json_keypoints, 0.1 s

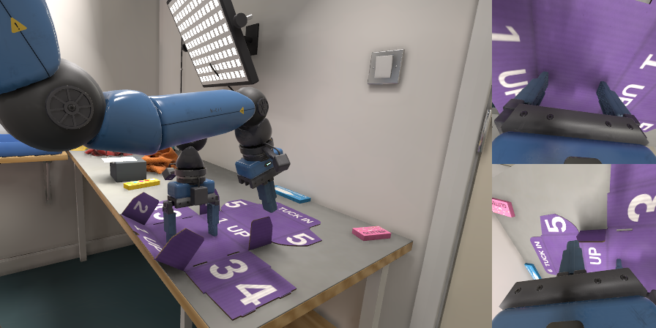R 629 -117 98, 35 0 -94, -94 2 -35, 0. L 496 -14 16, 0 -12 -99, 100 -1 0, 93. Base. Camera 210 -548 311, 61 76 -20, 79 -61 7
{"right": {"points": [587.2, -116.4, 210.5, 638.2, -117.1, 101.5, 619.5, -116.7, 94.5]}, "left": {"points": [496.5, 0.0, 135.3, 553.0, -15.1, 16.3, 439.8, -13.7, 16.2]}, "base": [0.0, 0.0, 0.000]}

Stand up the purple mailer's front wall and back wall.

{"right": {"points": [608.9, -117.2, 173.2, 660.0, -117.9, 64.1, 641.2, -117.5, 57.2]}, "left": {"points": [495.5, 1.1, 123.1, 551.5, -15.1, 3.9, 437.9, -13.3, 4.3]}}
